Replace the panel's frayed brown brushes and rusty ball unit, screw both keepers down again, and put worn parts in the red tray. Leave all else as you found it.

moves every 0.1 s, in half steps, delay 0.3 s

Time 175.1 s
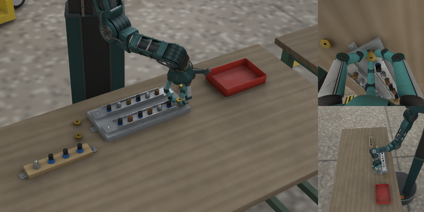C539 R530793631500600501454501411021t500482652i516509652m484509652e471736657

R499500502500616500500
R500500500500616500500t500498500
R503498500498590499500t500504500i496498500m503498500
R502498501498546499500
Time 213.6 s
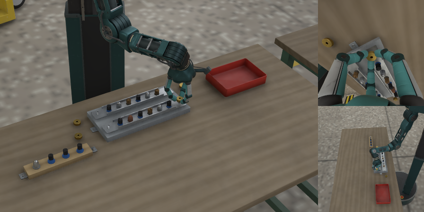C539 R530792631500600501455500410018t500483651i516509653m485508652e471736657

R500490500i487492493
R502482501i487492493
R509476505500506500500
R521474512500514500500
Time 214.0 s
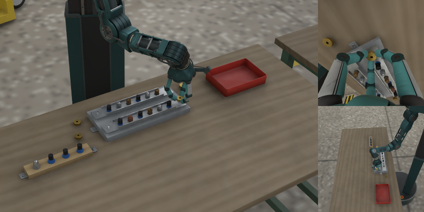C539 R530791631500600500456500410019t500483652i516509653m485509652e471736657

R539480521500524500500
R553490527500530500500
R557502528500534500500
R553514527500534500500
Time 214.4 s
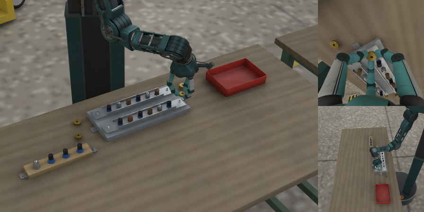C539 R533786633500600500450500414019t500483652i516509653m485509652e472736657

R542532521500532500500t500508496i487491492m510495495
R529548515500530497500t500509496i485490491m512494494
R515552510500526497500t500510495i483489490m513493493
R505548504500520500500t500511495i483488490m514493493
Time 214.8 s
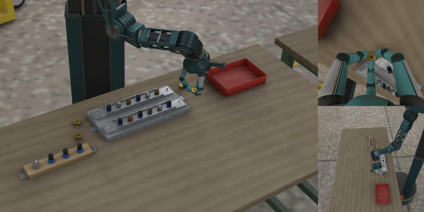C539 R544788638499600500430500428019t500483652i516509653m485509652e475735659

R500534500500512500500i483488490m514493493
R500522500t500508497i487491493m511495495
R500512500t500503499i495497498m504498498
Rt500499500i501500500m499500500
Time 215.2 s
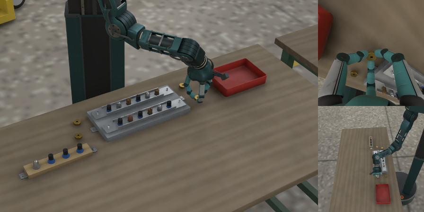C539 R547797640499600500420500440018t500483651i516509653m485508652e476736660

Rt500499500i501501500m499501500
Rt500498500i501501500m498501500
Rt500498500i502501500m498501500
Rt500494500i505503500m495503500
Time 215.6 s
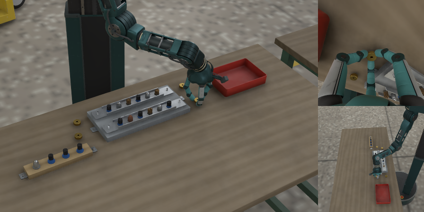C539 R548800640500600500419500442021t500482652i517510653m484509652e475736660

Rt500495500i504502499
hold
hold
Rt500499500
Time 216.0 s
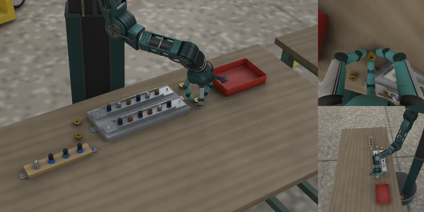C539 R548800640500600500419500442026t500479652i520511653m482510652e475736660

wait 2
R500484500t500494500i505503500m494503500
R499466502500502500500t500488500i510506500m489506500
R493448499500508500500t500484500i514508500m485508500
R483438496500514500500t500482500i516509500m484509500
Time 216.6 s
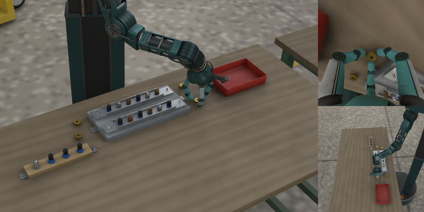C539 R548800640500600501419500442034t500475652i522513652m478512652e475736660

R467444494500516500500t500485500i514508500m486508500
R449460490500516500500
R429480486500520500500
R413494484500524500500
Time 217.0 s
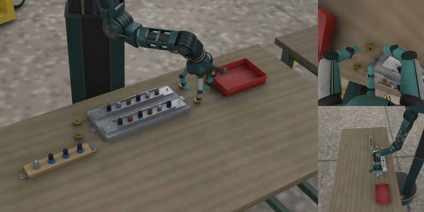C539 R545788639500600500415500447071t500456652i537522652m463522652e473736661

R403500480500528503500
R398500479500530503500
R397500478499530502500
R395502480499530502500
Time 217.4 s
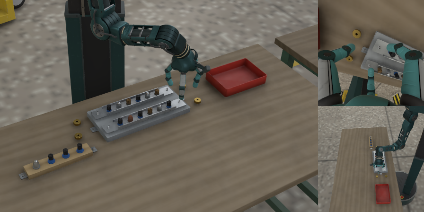C539 R530785636501600500408501461085t500449652i544525652m456525652e462739666

R398502479499528502500
R403502480499526502500
R416502483499520502500
R432502486500514503500
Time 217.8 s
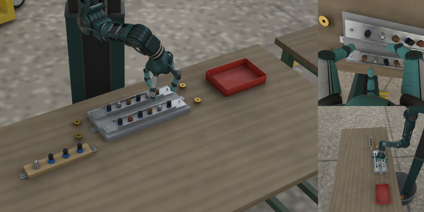C539 R508785632501600500402501482085t500449652i544525652m456525652e448741676

R455506489500510503500
R475508493
hold
R497502500500500500500
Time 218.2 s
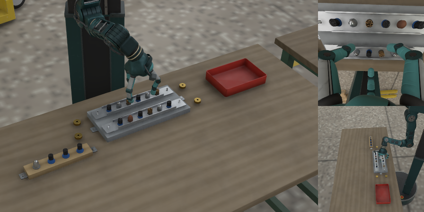C539 R491785629500600500400500496085t500449652i544525652m456525652e444740685

hold
hold
R498512499
R498524499
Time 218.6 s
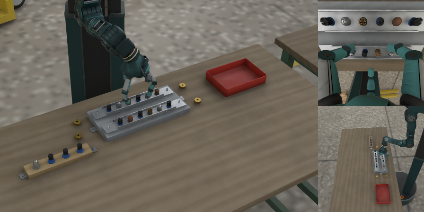C539 R489786628500600500400500498085t500449652i544525652m456525652e444739687

R498532499
R500534500
R500528500
R500516500
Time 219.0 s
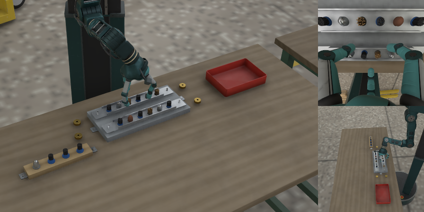C539 R489789628500600500400500498085t500449652i544525652m456525652e444739687

R500506500
hold
hold
Rt500503500i497499500m503499500
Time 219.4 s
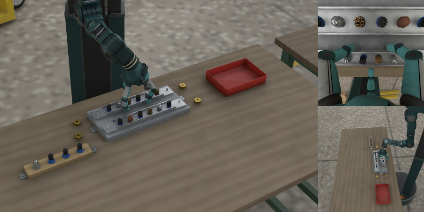C539 R489794628500600500400500497085t500449652i544525652m456525652e444739687

R500500500t500509500i493496500m507496500
Rt500512500i490494500m510494500
R500502500t500512500i490494500m510494500
Rt500512500i490494500m510494500
Rt500505500i499500500m503498500
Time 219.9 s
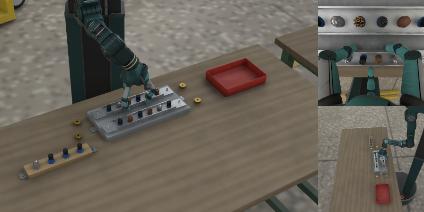C539 R489794628500600500400500497076t500455652i540523652m460523652e444739688

Rt500502499i496498499m504498499
Rt500506497i491495497m509495497
Rt500509497i487493496m513493496
hold
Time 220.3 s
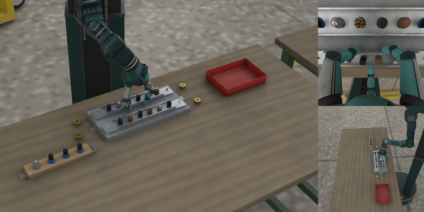C539 R489794628500600500400500498060t500463653i534519653m466519653e444739688

hold
hold
hold
hold
hold
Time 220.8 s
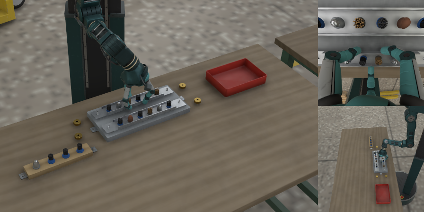C539 R489794628500600500400500498056t500464652i531518651m467519652e444739688

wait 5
R500494500
R501488498
R501482498
R501478498
R501470498
R503464497
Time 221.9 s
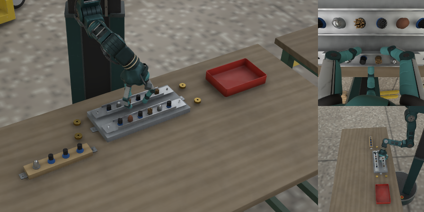C539 R489793628500600500400500498055t500465651i530517651m467519652e444739687

R511466483
R521476465
R534488442
R546496424
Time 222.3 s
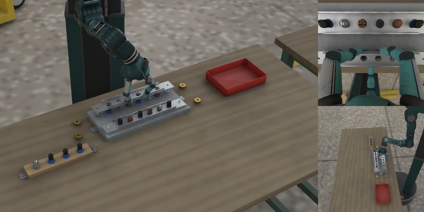C539 R490787627500600500400500497054t500466651i529517651m466519652e444740686

R554498415
R556498412
R553498412
R551498415
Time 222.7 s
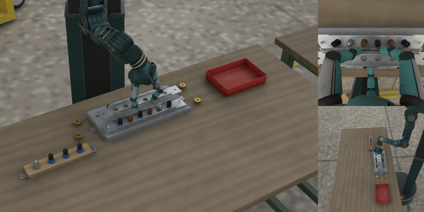C539 R497785614500600500400500497054t500466651i529517651m466520652e450741674

R545504426
R539512439
R529532454
R520550470
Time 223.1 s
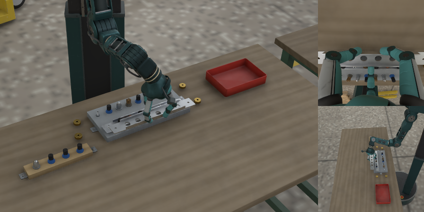C539 R509785596500600501400500498054t500466651i529517651m466520652e460738655

R510556485
R503552493
R501538498
R500524500i493496498
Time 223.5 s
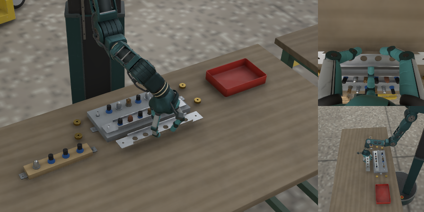C539 R514793587500600501400500498054t500466651i529517651m466520652e465734645

R500510500t500500499i498499499m508496497
Rt500491501i507504501m498501500
R499500502t500485501i514508501m491505500
Rt500485501i515508501m490506500
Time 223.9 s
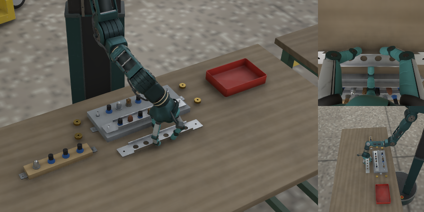C539 R515800587500600500400500497054t500466651i529517651m466520652e466733644

hold
R500500500t500497500i504502500m496502500
hold
hold
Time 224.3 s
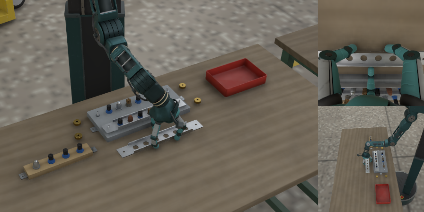C539 R515800587500600500400500497080t500451652i542524652m458524652e466734644

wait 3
R500484500t500499500i501500500
R499466502
R495446506
R489436517
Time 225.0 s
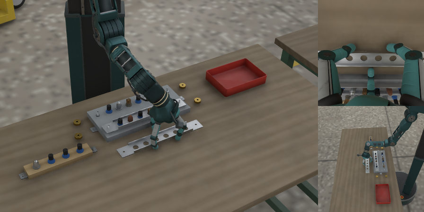C539 R515800587500600500400500497085t500450652i544525652m456525652e466733644

R479444532
R470462550
R460482565
R454494576
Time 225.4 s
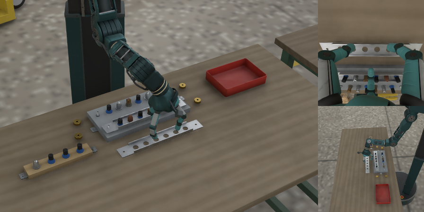C539 R513788589500600500400500498085t500449652i544526652m456525652e465735646

R456500573
R465502559
R477506538
R486510520
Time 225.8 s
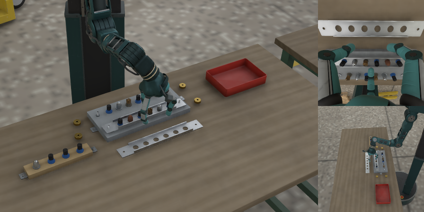C539 R504785603500600500400500497085t500449652i544526652m456525652e458739658

R495508506
hold
hold
hold
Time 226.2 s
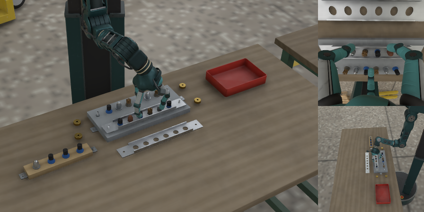C539 R500786610500600500400500497085t500449652i544526652m456525652e453740668

R500510500
R498522499
R497532500
R500532500
R500526500
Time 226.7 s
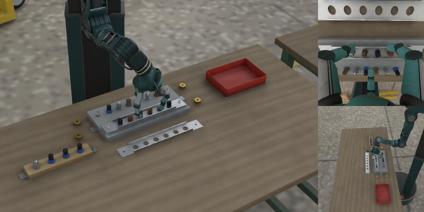C539 R500787610500600500400500497085t500449652i544526652m456525652e453740668

R500516500
hold
hold
R500500500t500503500i497499500m502499500
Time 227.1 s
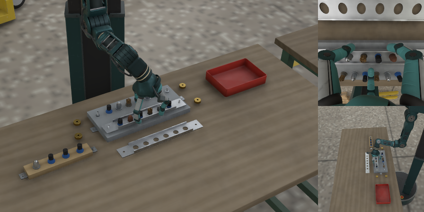C539 R500793610500600500400500498085t500449652i544526652m456525652e453740668

Rt500509500i493496500m507496500
Rt500512500i490494500m510494500
Rt500512500i490494500m510494500
Rt500512500i490494500m510494500
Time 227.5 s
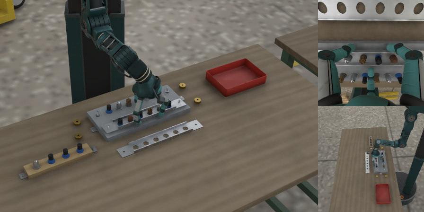C539 R500794610500600500400500497083t500450652i543525652m457525652e453740669

Rt500501500
Rt500502499i496498499m504498499
Rt500506498i492495497m509495497
Rt500510497i488493496m513492495
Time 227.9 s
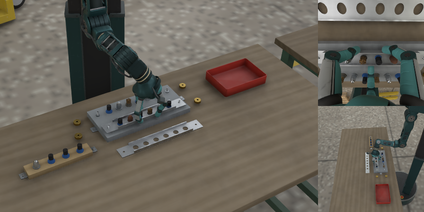C539 R500794610500600500400500498059t500463653i533519653m467519653e453740668

hold
hold
R499502502
hold
hold
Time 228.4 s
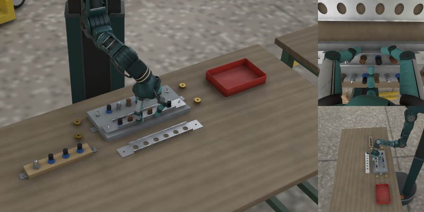C539 R500794610500600500400500497057t500464652i531518652m467519652e453740668

hold
hold
hold
hold
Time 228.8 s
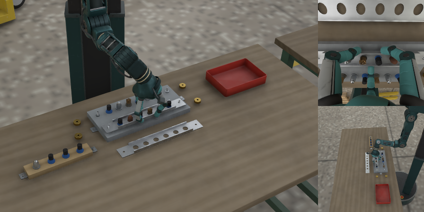C539 R500794610500600500400500497056t500465651i530518652m467519652e453740668

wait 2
R500494500
R501486498
R501480498
R501474498i491495497
R503468497
R505462491
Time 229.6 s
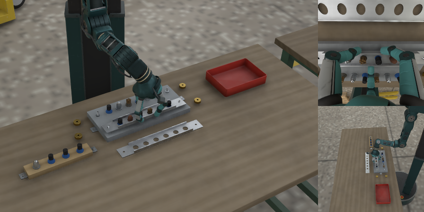C539 R500793610500600500400500498055t500465651i530517652m467519652e453740668

R517470473
R530480450
R545492426
R556496409
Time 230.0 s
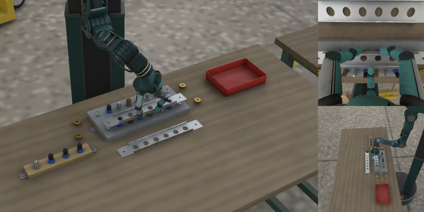C539 R501787609500600500400500497054t500466651i529517651m466519652e454740667

R561498403
R558498406
R552502416
R546506427
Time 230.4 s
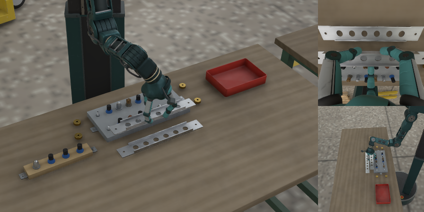C539 R509785595500600501400500498054t500466651i529517651m466519652e461737652

R537524442
R527544457
R515560476
R506560489
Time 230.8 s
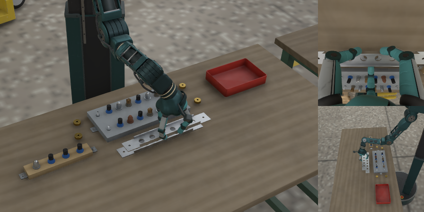C539 R521785577500600501400500497054t500466651i529517651m466519652e472728634

R498546499
R497528500m513492496
R500514500t500501500i497499499m508495498
Rt500491501i507504501m498501500
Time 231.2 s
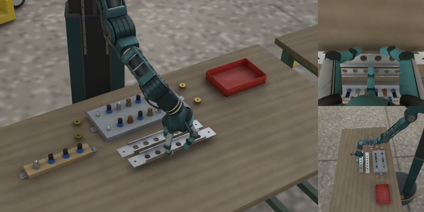C539 R525796570500600501400500497054t500466651i529517651m466519652e477720625

Rt500485501i514508501m491505500
Rt500484501i515508501m490506500
Rt500490500
Rt500497500i504502500m496502500
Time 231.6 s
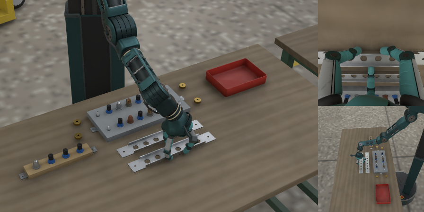C539 R525800570500600500400500498057t500464652i530517651m466520652e477719624

hold
hold
hold
hold
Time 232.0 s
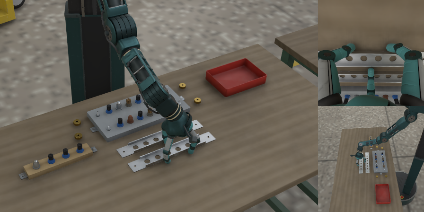C539 R525800570500600500400500497085t500449652i544525652m456525652e477719624

hold
R500484500t500506500i495497500m505497500
R499466502t500511500i490494500m510494500
R499444507t500512500i490494500m510494500
R496432517t500512500i490494500m510494500
R491440536t500512500i490494500m510494500
R487460557t500512500i489494500m510494500
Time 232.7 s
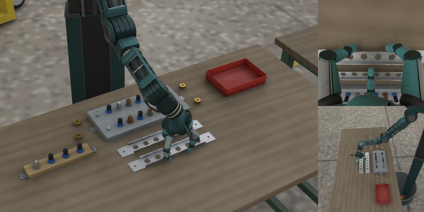C539 R525798570500600500400500497079t500452652i542524652m458524652e476720626

R484482580t500512500i489494500m510494500
R482494596t500505500i494497500m509495500
R478500603t500504500i495497500m504498500
R478500606t500501500i498499500
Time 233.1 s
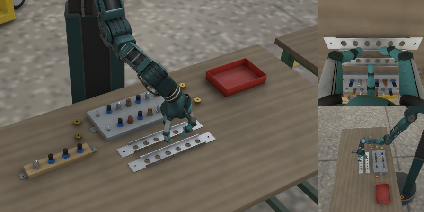C539 R523785578500600500400500498046t500470652i528516653m472516652e472728635

R478500606t500505499i494497498m504498498
R478500606t500501500i498499500m502499500
R477500605t500503499i495497498m504498499
R477500605t500499501i501501501m500500501
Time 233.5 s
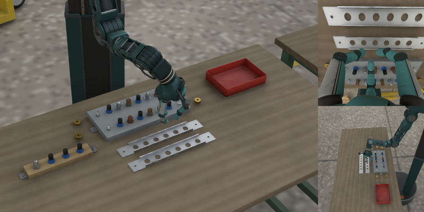C539 R519784599500600500400500498031t500477652i521512653m479512652e464737652

R478500603
R479502602
R482502589
R486502571
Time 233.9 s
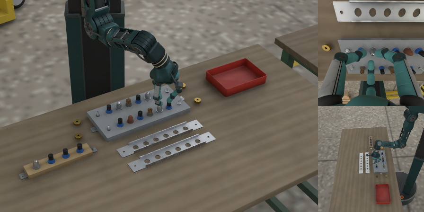C539 R514784621500600500400500498024t500479652i517510651m482510652e454740669

R492506545
R494510523
R498508509
hold
